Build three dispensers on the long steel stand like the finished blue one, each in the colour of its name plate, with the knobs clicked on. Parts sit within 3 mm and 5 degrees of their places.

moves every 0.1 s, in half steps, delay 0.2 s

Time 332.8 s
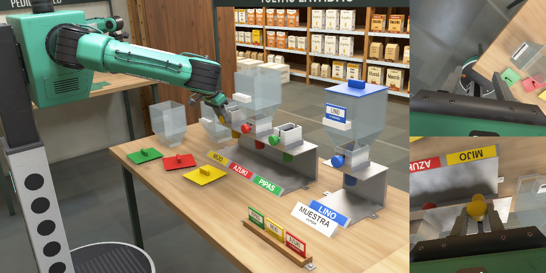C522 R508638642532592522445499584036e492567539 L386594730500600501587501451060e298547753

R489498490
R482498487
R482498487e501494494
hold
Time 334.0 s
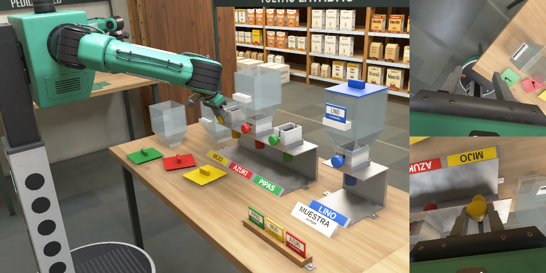C522 R506638641534591523445499583036e492567538 L387594730500600501587501451060e298547753

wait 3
R498498500
hold
hold
R500498500
R500498502
hold
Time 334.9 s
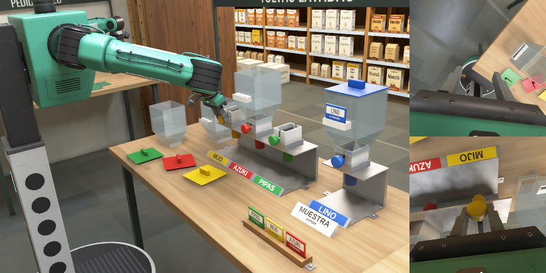C522 R507639641534591523445499584036e492567538 L387594730499600501587501451060e298547753

hold
R500498500
R500498500500498500519
hold
R498498498
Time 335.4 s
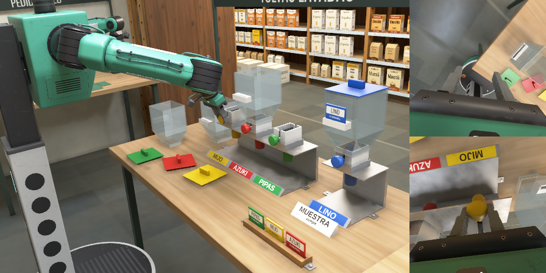C522 R507638641534591523445499584036e492567538 L387594730499600501587501451060e298547753

hold
R497496495
R485486488
R472474482
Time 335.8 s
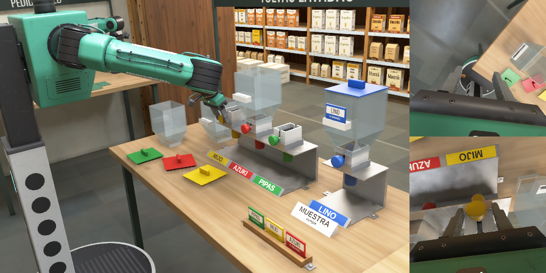C522 R507638642534591523445499583055e492567538 L387594730499600501587501451060e298547753

R463456477
R460444482500500502500
R477440507495500509500
R501446536490502515475
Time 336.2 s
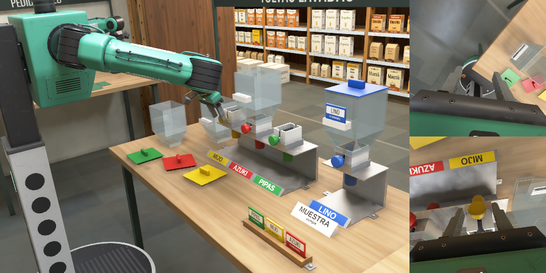C522 R502634639534591523445499583055e492565535 L387594730499600501587501451060e298547753

R524458564487502518500e517474583
R534474579487500520500
R532488589487500522500
R526502592487500522500
